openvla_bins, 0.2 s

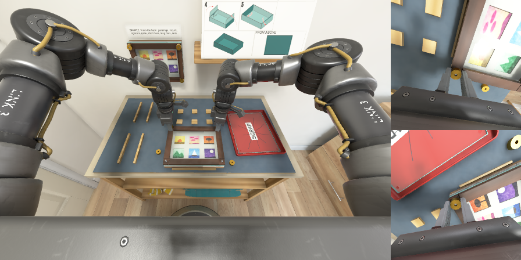R 116 -17 670, 0 61 79, -23 77 -59, 24. L -127 -19 671, 0 61 80, 3 79 -61, 23. Base. Head 0 53. Camera 596, 0 -61 -79

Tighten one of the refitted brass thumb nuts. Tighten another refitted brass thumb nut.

128 128 128 128 177 192 1 128 128 128 128 178 193 0 128 128 128 128 128
